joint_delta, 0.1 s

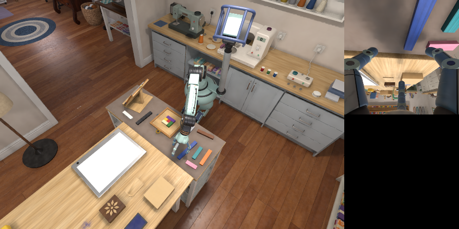R joints -29 39 66 -22 43 -24, 635 312 942, 45 5 -89, 36 91 23, 114, tips 0 -65 146, 56 32 146, -56 33 147. Torso joints 210. Base. Camera 1127 682 2126, -47 -40 -79, -65 76 0

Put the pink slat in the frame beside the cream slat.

R499501499499501501501t500500500i500500500m500500500 B500532500
